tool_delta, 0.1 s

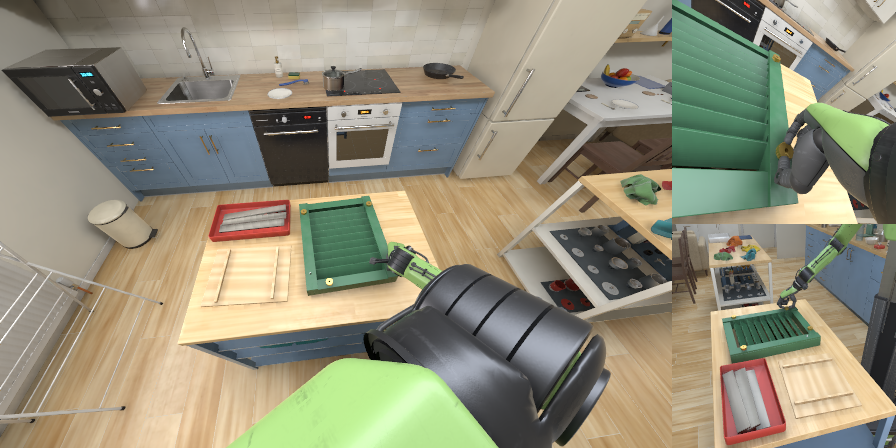R 203 764 415, 0 100 0, 25 0 97, 9, tips 15 31 107, 19 65 108, 7 44 72, -10 41 64. Base. Head -35 52. Camera 818, 0 79 62, 100 0 0

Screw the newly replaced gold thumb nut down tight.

R500501501500500500491t504501498i499498499m500500499r500500500 B500500500 E500500
